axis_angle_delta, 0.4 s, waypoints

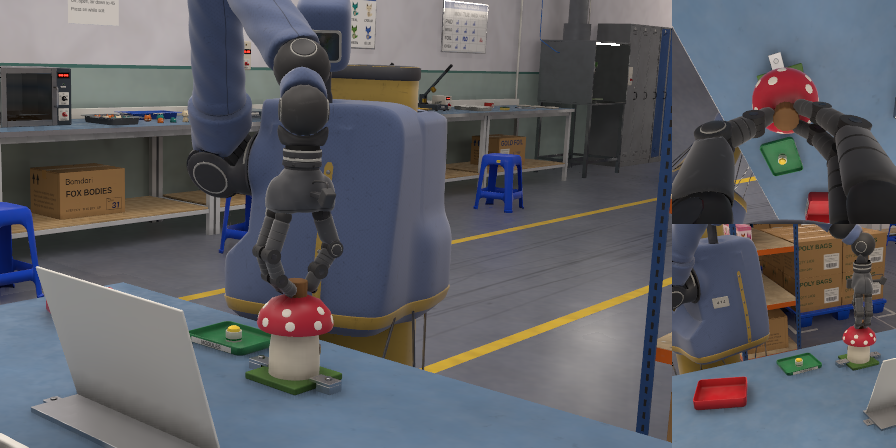R 631 234 960, 0 0 -100, 81 -59 0, 22, tips 0 -23 176, 15 22 177, -15 22 178. Camera 1955 883 1309, -90 -40 -17, -41 91 3

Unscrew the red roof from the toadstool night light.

position: -0.1 -0.1 0.0; rotation: 0.00 0.01 1.00 32.9; gripper: 0.9; thumb: 0.0 0.1 0.0; index: 0.0 0.0 -0.1; middle: 0.0 0.0 0.0
